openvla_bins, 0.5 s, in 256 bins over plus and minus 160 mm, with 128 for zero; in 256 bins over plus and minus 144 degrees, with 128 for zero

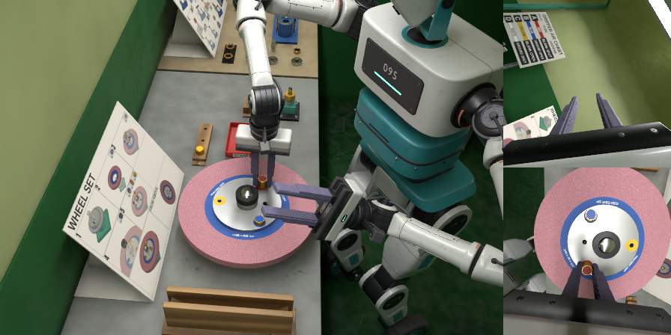R 28 33 1327, -1 70 72, -99 -11 10, 24. L 43 62 975, -88 -16 -45, 38 -80 -47, 45. Base. Camera 1102, 1 -70 -71

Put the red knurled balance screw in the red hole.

128 128 128 127 166 167 0 128 128 128 128 128 128 90 128 128 128
